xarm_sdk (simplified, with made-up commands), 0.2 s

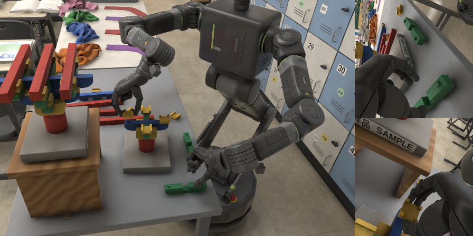R 596 -32 986, 11 12 -99, 72 -69 0, 29, tips 15 24 124, 24 68 125, 7 68 125, -10 42 56, -22 41 51. L 572 241 865, 39 -32 -87, 63 78 0, 43, tips 15 -18 124, 24 -76 125, 6 -76 125, -10 -40 66, -21 -39 60. Base. Camera 1124 593 1571, -63 -50 -60, -65 76 5
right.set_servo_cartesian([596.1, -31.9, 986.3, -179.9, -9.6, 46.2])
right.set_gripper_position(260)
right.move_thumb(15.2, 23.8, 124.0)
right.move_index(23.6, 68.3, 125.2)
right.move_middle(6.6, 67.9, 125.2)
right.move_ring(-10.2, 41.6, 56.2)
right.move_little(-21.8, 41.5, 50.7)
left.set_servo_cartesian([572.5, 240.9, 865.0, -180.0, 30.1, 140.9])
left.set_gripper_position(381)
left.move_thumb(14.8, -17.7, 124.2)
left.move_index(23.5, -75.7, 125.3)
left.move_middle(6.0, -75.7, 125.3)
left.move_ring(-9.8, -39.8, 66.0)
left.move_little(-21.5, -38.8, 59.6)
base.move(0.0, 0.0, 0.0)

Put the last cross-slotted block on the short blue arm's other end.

right.set_servo_cartesian([598.3, -30.8, 975.1, -179.9, -9.8, 45.7])
right.set_gripper_position(130)
right.move_thumb(15.7, 37.8, 120.7)
right.move_index(22.8, 61.6, 123.7)
right.move_middle(6.3, 61.2, 123.1)
right.move_ring(-10.1, 43.2, 55.4)
right.move_little(-21.1, 40.7, 51.0)
left.set_servo_cartesian([572.3, 240.6, 865.1, -180.0, 30.1, 140.9])
left.set_gripper_position(380)
left.move_thumb(15.0, -18.0, 124.3)
left.move_index(23.5, -75.4, 125.8)
left.move_middle(6.0, -75.9, 125.4)
left.move_ring(-10.6, -40.4, 66.1)
left.move_little(-21.2, -38.8, 60.0)
base.move(-0.1, 0.0, 0.0)
